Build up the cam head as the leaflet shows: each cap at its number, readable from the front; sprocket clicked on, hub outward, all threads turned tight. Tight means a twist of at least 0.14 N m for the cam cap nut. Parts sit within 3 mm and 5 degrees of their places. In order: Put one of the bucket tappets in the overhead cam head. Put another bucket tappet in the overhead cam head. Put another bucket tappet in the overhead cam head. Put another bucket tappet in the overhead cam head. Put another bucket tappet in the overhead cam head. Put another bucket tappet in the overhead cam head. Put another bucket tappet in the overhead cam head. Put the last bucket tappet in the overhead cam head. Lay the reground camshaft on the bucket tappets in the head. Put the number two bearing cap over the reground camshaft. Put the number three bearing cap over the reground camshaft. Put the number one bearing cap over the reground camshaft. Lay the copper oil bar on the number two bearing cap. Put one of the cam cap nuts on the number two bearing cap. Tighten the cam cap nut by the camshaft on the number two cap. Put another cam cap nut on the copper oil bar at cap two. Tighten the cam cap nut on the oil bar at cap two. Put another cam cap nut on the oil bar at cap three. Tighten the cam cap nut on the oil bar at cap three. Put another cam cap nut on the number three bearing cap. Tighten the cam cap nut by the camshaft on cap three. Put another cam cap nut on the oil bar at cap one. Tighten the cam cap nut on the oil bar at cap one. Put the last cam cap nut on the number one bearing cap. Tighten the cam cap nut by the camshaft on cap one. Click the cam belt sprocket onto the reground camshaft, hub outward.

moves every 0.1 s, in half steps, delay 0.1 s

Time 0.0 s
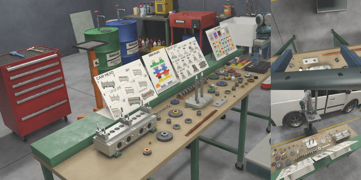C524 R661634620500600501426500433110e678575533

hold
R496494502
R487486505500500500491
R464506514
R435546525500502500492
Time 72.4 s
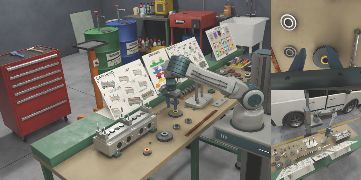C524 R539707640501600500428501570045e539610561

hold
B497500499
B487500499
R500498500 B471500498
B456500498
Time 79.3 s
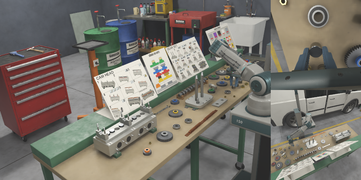C524 R667716734500600500429500570029e617619669

R430408456e443436435
R413418444e436438425
R408422440e437438415
R406422440e441442411
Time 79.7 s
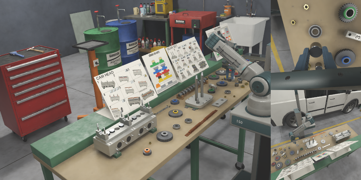C524 R652697725500600501429500570029e604606654

R406422440
R404422439
R402422437
R402422437e465462400
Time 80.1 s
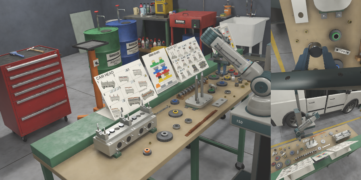C524 R632681712500600501429500570029e595595634

R398428435
R396440435
R396462435
R396482435e471498416
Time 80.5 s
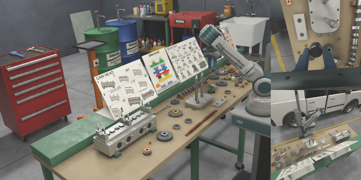C524 R612667699500600501429500570029e590589613

R389496430e467508416
R383500425e471512416
R395500432e478512427
R408502440
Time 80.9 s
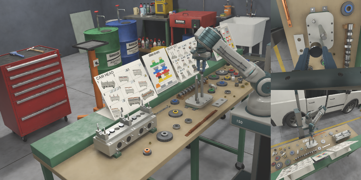C524 R589666684500600500429500570029e584591596

R396506435
R378510422e479524431
R372512418e477532435
R380514423e480532444
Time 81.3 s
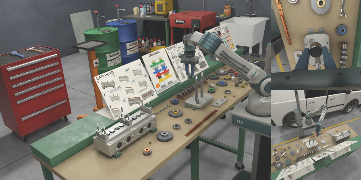C524 R566668669500600501429500570029e580596582

R387512428498500500500e485530454
R389510430e484530462
R387510428e484532466
R387512428e483534472
